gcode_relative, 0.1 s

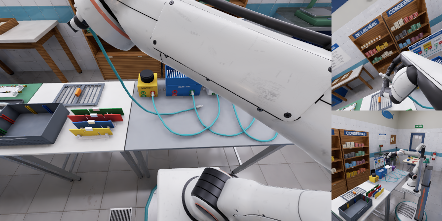R 455 372 547, 38 82 -42, 91 -41 2, 3, tips 25 48 154, 27 82 156, 9 64 89, -15 61 80, -31 59 72. Base. Head -2 52. Camera 15 154 688, 62 -2 -79, -3 -100 0

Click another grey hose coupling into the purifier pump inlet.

G91 G1 X-2.5 Y-3.5 Z28.3 A2.3 B-1.2 C-0.7 S0.0
